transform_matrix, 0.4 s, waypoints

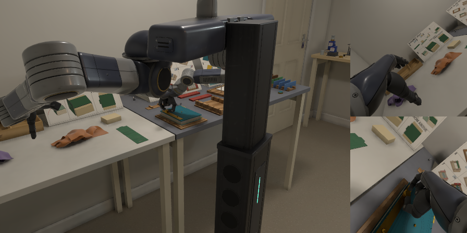R 462 -323 40, 6 1 -100, 100 -2 6, 7, tips 16 31 107, 19 61 107, 7 45 63, -10 42 56, -22 42 51. L 472 361 224, 47 -28 -84, -72 43 -55, 96, tips 15 12 123, 21 -106 124, 4 -106 125, -13 -107 122, -28 -104 102. Base. Camera -441 760 583, 57 -73 -38, -79 -61 -2
right matrix: 0.024 0.998 0.055 0.462 1.000 -0.024 0.005 -0.323 0.007 0.055 -0.998 0.040; gripper: 0.007; thumb: 0.016 0.031 0.107; index: 0.019 0.061 0.107; middle: 0.007 0.045 0.063; ring: -0.010 0.042 0.056; little: -0.022 0.042 0.051
left matrix: -0.518 -0.716 0.468 0.472 -0.856 0.434 -0.282 0.361 -0.001 -0.547 -0.837 0.224; gripper: 0.096; thumb: 0.015 0.012 0.123; index: 0.021 -0.106 0.124; middle: 0.004 -0.106 0.125; ring: -0.013 -0.107 0.122; little: -0.028 -0.104 0.102
base: 0.000 0.000 0.000

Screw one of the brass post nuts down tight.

right matrix: 0.639 0.768 0.038 0.462 0.769 -0.638 -0.038 -0.323 -0.004 0.054 -0.999 0.038; gripper: 0.000; thumb: 0.018 0.037 0.103; index: 0.020 0.053 0.104; ring: -0.010 0.042 0.057
left matrix: -0.518 -0.716 0.468 0.472 -0.856 0.433 -0.283 0.362 0.000 -0.547 -0.837 0.223
